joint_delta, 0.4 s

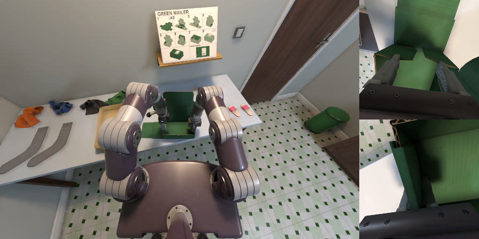R joints -11 68 6 89 -1 16 12, 471 -109 806, 0 -1 -100, 0 100 -1, 13. L joints -10 41 38 74 -1 28 -78, 472 117 883, -1 1 -100, 100 1 -1, 78. Torso joints 789. Base. Head 0 57. Camera 9 -1 1651, 54 0 -84, 0 -100 0

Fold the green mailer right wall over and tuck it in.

R502514501487513498483487 L504514495491515516480502 T499 B500500500 E501500
